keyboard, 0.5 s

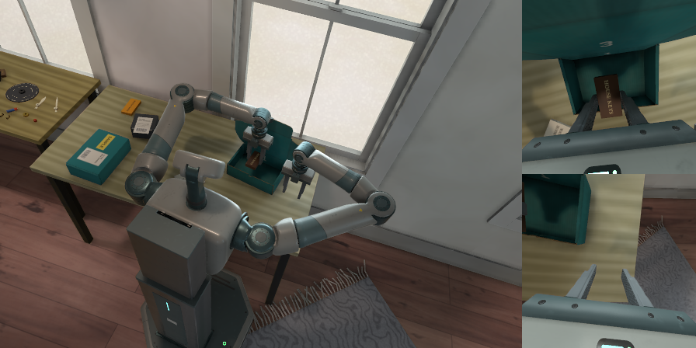R 272 1255 923, 0 100 0, 91 0 -41, 60. L 106 1270 1116, -1 100 0, 90 0 -44, 52. Base. Camera 2178, 8 77 63, 99 -11 0

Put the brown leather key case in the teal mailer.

L> d35 f17 x5
